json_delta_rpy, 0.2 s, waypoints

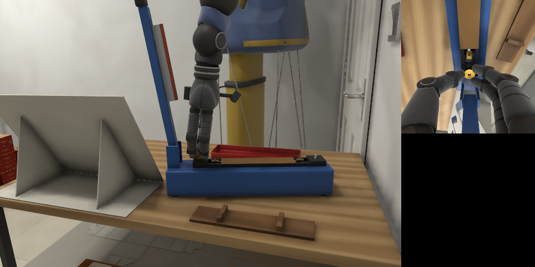R 255 -1002 111, -11 -6 -99, 45 -89 0, 13, tips 0 -18 176, 15 18 178, -15 17 177. Base. Camera 694 -1597 356, -57 78 -27, 81 58 -4

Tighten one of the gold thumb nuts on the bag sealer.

{"arm": {"position": {"x": 0.7, "y": -0.9, "z": -0.9}, "rotation": {"roll": 0.0, "pitch": 0.1, "yaw": -14.0}, "grip": 0.00, "thumb": {"thumb_x": 0.0, "thumb_y": 6.0, "thumb_z": -2.0}, "index": {"index_x": 0.0, "index_y": -4.3, "index_z": -1.4}, "middle": {"middle_x": 0.0, "middle_y": -3.4, "middle_z": -1.0}}}
